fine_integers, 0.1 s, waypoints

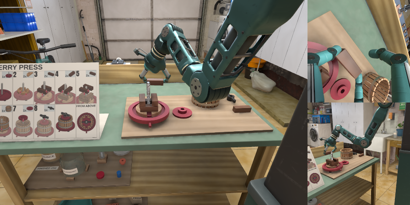R 600 104 168, 63 -13 -76, 19 -93 32, 75, tips 0 -52 152, 29 17 150, -45 26 153. Base. Camera -198 272 458, 86 -17 -47, -20 -98 0
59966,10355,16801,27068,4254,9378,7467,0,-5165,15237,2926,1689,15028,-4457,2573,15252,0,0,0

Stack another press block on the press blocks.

57425,12914,18801,27084,4352,9361,6010,0,-4138,15140,2907,1655,15020,-3158,1474,15052,-17,0,-11
